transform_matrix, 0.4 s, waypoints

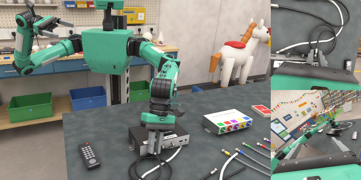R 564 -12 378, 4 98 -19, 95 -10 -31, 110. L 865 480 40, 41 0 -91, 56 -78 26, 17. Camera 1405 549 492, -89 -23 -40, -25 97 1
right matrix: 0.323 0.946 0.043 0.564 0.169 -0.103 0.980 -0.012 0.931 -0.309 -0.193 0.378; gripper: 0.110
left matrix: 0.716 0.563 0.413 0.865 0.620 -0.785 -0.005 0.480 0.321 0.259 -0.911 0.040; gripper: 0.017

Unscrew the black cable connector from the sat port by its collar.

right matrix: 0.322 0.946 0.043 0.564 0.169 -0.102 0.980 -0.012 0.931 -0.309 -0.192 0.378
left matrix: 0.692 0.452 0.562 0.865 0.697 -0.623 -0.357 0.484 0.189 0.638 -0.746 0.037; gripper: 0.008
